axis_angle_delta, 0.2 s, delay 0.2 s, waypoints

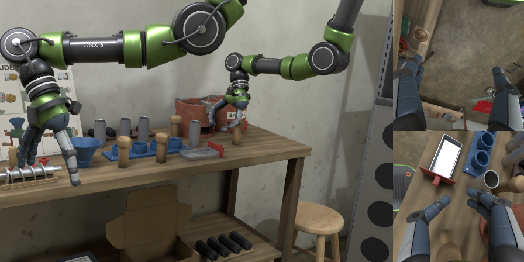R 485 -162 86, 27 50 -83, 95 0 31, 30, tips 0 -24 145, 12 23 146, -12 23 146. L 443 594 137, 0 0 -100, -100 0 0, 126, tips 0 75 145, 12 -74 147, -12 -74 147. Base. Camera -224 1122 457, 51 -82 -26, -84 -54 8

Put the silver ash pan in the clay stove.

right position: -4.2 2.8 -2.2; rotation: 0.61 0.45 -0.65 29.2; gripper: 3.0; thumb: 0.0 0.0 0.0; index: 0.0 0.0 0.0; middle: 0.0 0.0 0.0
left position: 0.0 0.0 0.0; rotation: 0.61 -0.79 0.07 0.1
base: 0.0 0.0 0.0
